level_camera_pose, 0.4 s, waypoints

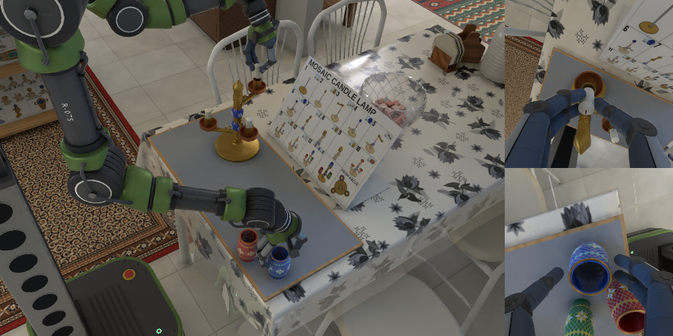R 107 1042 693, 0 100 0, -92 0 -38, 67, tips 0 -43 145, 12 41 147, -12 41 147. L 49 842 1244, -5 100 1, 79 4 -61, 9, tips 0 14 145, 12 -12 146, -12 -14 147. Base. Camera 1892, 2 72 69, 100 -3 0
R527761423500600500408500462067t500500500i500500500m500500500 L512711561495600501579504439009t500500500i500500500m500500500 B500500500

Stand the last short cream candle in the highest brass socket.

R526766423500600500408500462067i500501499m500501500 L512713561495600501579505439000t500491497i500506498m500510496
